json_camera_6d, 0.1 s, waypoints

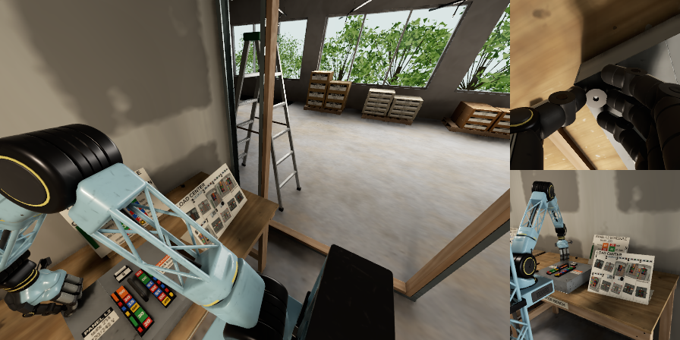R -664 469 590, 0 83 56, 88 -26 39, 19, tips 0 -21 176, 30 15 177, 0 21 179, -30 14 177. Base. Camera 836, 0 -83 -56
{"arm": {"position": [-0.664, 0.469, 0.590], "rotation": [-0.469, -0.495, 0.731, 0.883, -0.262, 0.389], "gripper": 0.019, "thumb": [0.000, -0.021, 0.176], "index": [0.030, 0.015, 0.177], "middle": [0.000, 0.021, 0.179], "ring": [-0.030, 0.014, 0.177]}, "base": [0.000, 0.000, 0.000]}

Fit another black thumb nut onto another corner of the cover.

{"arm": {"position": [-0.664, 0.470, 0.591], "rotation": [-0.466, -0.500, 0.730, 0.885, -0.263, 0.384], "gripper": 0.004, "thumb": [0.000, -0.015, 0.174], "index": [0.030, 0.014, 0.177], "middle": [0.000, 0.013, 0.176], "ring": [-0.030, 0.014, 0.177]}, "base": [0.000, 0.000, -0.001]}
